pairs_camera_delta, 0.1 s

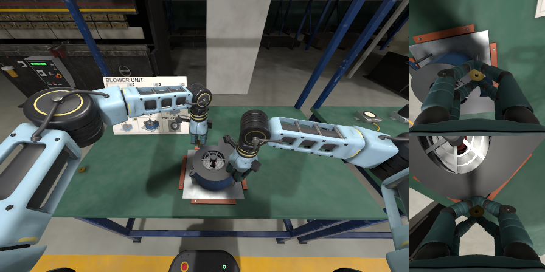R 120 134 484, 0 69 72, 82 -42 40, 0, tips 20 -2 129, 19 5 131, -19 2 129, -19 -4 130. L -19 26 587, 0 70 72, 19 -71 68, 0, tips 19 0 128, 19 -7 132, -19 -1 130, -19 5 131. Base. Head 0 46. Camera 551, 0 -69 -72

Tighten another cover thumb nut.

R: position x=+0 y=+0 z=+0 rotation rx=+0.5 ry=+27.8 rz=+28.8 thumb thumb_x=-2 thumb_y=+28 thumb_z=-21 index index_x=+0 index_y=-42 index_z=-39 middle middle_x=+0 middle_y=-38 middle_z=-35 ring ring_x=+0 ring_y=+39 ring_z=-37 | L: position x=+0 y=+0 z=-1 rotation rx=+0.0 ry=+27.4 rz=+28.4 thumb thumb_x=+0 thumb_y=-26 thumb_z=-19 index index_x=+0 index_y=+44 index_z=-41 middle middle_x=+0 middle_y=+39 middle_z=-38 ring ring_x=+0 ring_y=-41 ring_z=-38 | base forward=+0 left=+0 turn_left=+0.0 | head pan=+0.1 tilt=+0.0
